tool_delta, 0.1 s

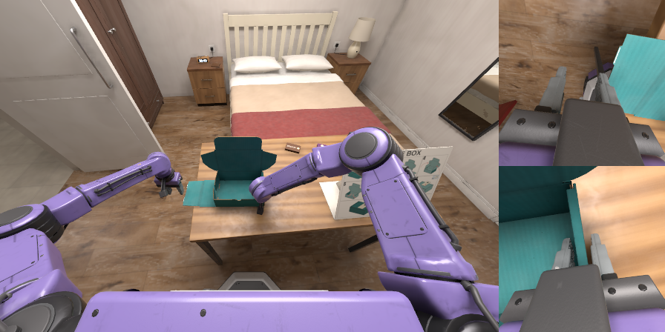R 65 690 410, 10 84 54, 99 -12 1, 28. L -347 691 393, -4 100 0, 100 4 1, 45. Base. Head 0 52. Camera 715, 0 79 62, 100 0 0

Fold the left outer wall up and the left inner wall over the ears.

R496501511500503501500 L501503510502500500500 B500500500 E500500
